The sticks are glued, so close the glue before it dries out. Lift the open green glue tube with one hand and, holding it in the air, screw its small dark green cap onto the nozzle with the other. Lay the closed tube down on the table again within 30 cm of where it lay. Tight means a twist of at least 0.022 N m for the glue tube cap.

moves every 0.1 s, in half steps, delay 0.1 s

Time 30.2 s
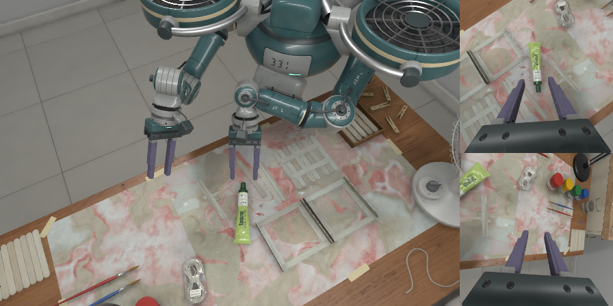C557 R453686354480584449421455458034e465678421 L506706362497588452400500505050e561666383

hold
hold
hold
hold
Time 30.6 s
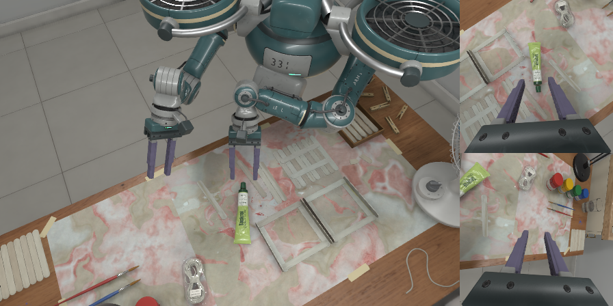C557 R453686354480584449421455458034e465678421 L506706362498588452400500505050e561666383

hold
hold
hold
hold
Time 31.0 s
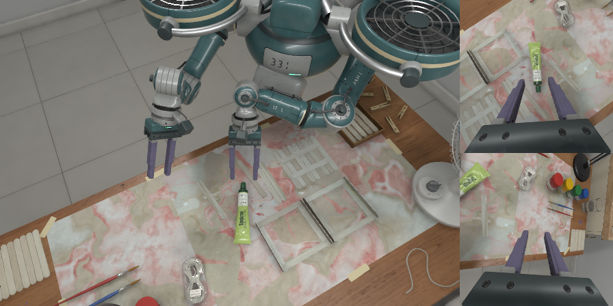C557 R453686354480584449421455458034e465678421 L506706362498588452400500505050e561666383

done
